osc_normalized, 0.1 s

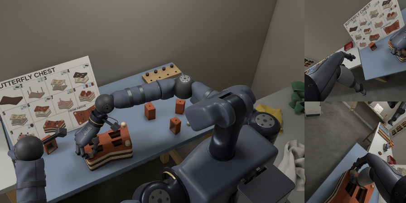R 462 246 98, -5 -2 -100, 0 100 -2, 17, tips 15 30 125, 23 63 126, 6 62 126, -10 43 56, -22 42 51. L 421 450 252, 1 0 -100, -100 -10 -1, 96, tips 15 13 123, 24 -105 124, 6 -106 126, -10 -40 66, -21 -39 59. Base. Camera -297 500 1147, 57 -42 -71, -58 -81 1

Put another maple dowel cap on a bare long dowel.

[-0.002, 0.005, 0.042, 0.009, -0.030, 0.000, 0.39, -0.001, -0.036, 0.006, -0.002, 0.030, 0.004, 0.000, 0.032, 0.005, 0.001, -0.007, 0.013, 0.000, 0.000, 0.000, 0.000, 0.000, 0.000, 0.000, 0.000, 0.000, -1.00, 0.000, 0.000, 0.000, 0.000, 0.000, 0.000, 0.000, 0.000, 0.000, 0.000, 0.000, 0.000, 0.000, 0.000, 0.000, 0.000, 0.000, 0.000]
